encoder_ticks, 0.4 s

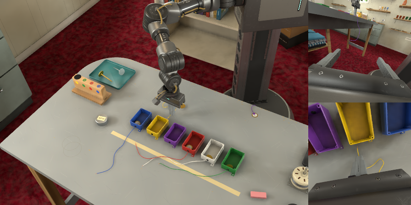R joints 106 65 -119 86 -75 7 -31, 485 -559 879, 1 -1 -100, -62 -79 0, 0. L joints 52 38 -98 70 -9 60 -143, 474 137 744, -14 -98 -13, -99 14 -3, 110. Torso joints 695. Camera 1514 -609 2062, -68 -2 -73, 7 99 -8
3251,2783,696,3026,1189,2127,1694,0,2637,2486,932,2840,1950,2726,422,110,695

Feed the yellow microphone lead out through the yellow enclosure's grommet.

3313,2885,725,3270,1191,1885,1817,0,2638,2485,932,2839,1949,2727,422,110,695
